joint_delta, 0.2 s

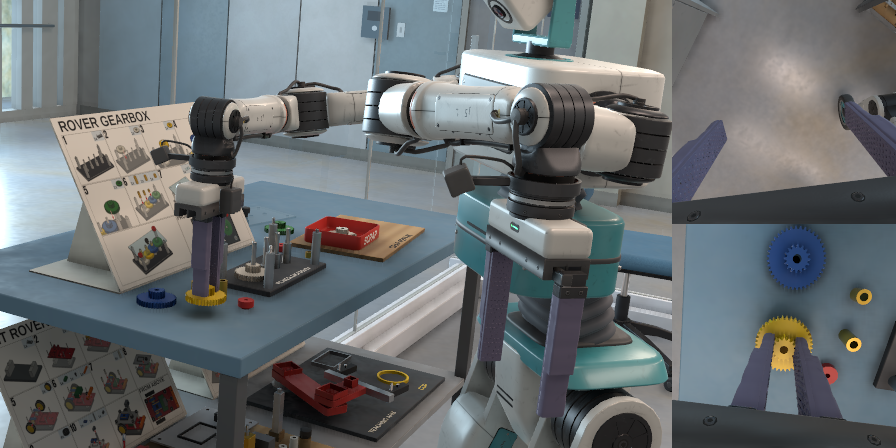R joints 80 19 -80 74 -101 93 -87, 538 -89 895, 0 0 -100, -62 -78 0, 21. L joints 94 -7 82 109 83 96 77, 314 517 994, 0 0 -100, 0 -100 0, 128. Torso joints 366. Base. Camera 756 1340 1351, -27 -93 -23, -96 26 8

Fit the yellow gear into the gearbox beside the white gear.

R536531521546531545515479 L500500500500500500500500 B500500500
